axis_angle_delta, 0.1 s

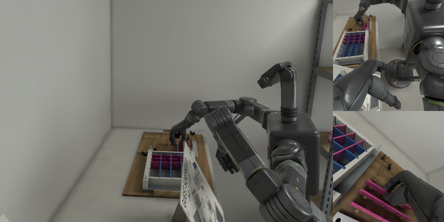R 529 -278 46, 0 0 -100, 98 21 0, 1, tips 15 38 125, 24 54 126, 6 54 126, -10 40 66, -21 39 59. L 187 278 202, -58 4 -81, -36 89 30, 96, tips 15 12 123, 21 -106 124, 4 -106 125, -13 -107 122, -28 -104 102. Base. Camera 196 1338 659, 23 -94 -25, -97 -25 4

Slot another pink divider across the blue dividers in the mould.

right position: 0.0 0.0 0.0; gripper: 0.0; thumb: 0.1 1.4 -0.5; index: -0.1 -0.5 -0.2; middle: 0.0 -0.4 -0.3; ring: 0.0 0.0 -0.2; little: 0.0 0.0 -0.2
left position: 0.0 0.0 0.0; rotation: -0.70 0.71 0.03 0.1
base: 0.0 0.0 0.0
